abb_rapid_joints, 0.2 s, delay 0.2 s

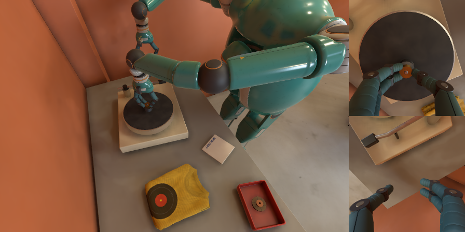R joints 63 87 -56 107 92 -82 66, 421 -390 921, 0 -1 -100, 86 -51 0, 56, tips 0 -37 146, 12 36 147, -12 35 147. L joints 96 9 -76 50 -94 83 -159, 519 -90 873, 0 0 -100, -77 63 0, 16, tips 0 17 144, 12 -16 146, -12 -16 146. Torso joints 474. Base. Camera 573 471 1447, -19 -60 -78, -93 37 -5
T_ROB_R: MoveAbsJ [62.9,87.3,-56.2,107.0,91.6,-82.4,66.2], vmax, fine, tool0;
T_ROB_R: g_MoveTo 55.7;
T_ROB_R: Set_thumb [0.0,-37.2,145.8];
T_ROB_R: Set_index [11.5,35.7,146.6];
T_ROB_R: Set_middle [-11.5,35.5,146.6];
T_ROB_L: MoveAbsJ [95.6,8.8,-76.3,50.2,-94.4,83.1,-158.9], vmax, fine, tool0;
T_ROB_L: g_MoveTo 15.8;
T_ROB_L: Set_thumb [0.0,17.1,144.2];
T_ROB_L: Set_index [11.5,-16.1,145.7];
T_ROB_L: Set_middle [-11.5,-15.6,145.5];
Set_torso [473.8];
Set_base [0.0,0.0,0.0];

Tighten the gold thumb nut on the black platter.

T_ROB_R: g_MoveTo 55.5;
T_ROB_R: Set_thumb [0.0,-37.1,145.9];
T_ROB_R: Set_index [11.5,36.1,146.6];
T_ROB_R: Set_middle [-11.5,35.5,146.7];
T_ROB_L: MoveAbsJ [95.7,8.7,-76.2,50.1,-94.3,83.2,-160.1], vmax, fine, tool0;
T_ROB_L: g_MoveTo 19.0;
T_ROB_L: Set_thumb [0.0,19.6,144.5];
T_ROB_L: Set_index [11.5,-18.5,145.9];
T_ROB_L: Set_middle [-11.5,-17.9,145.8];
Set_base [0.0,-0.1,0.0];
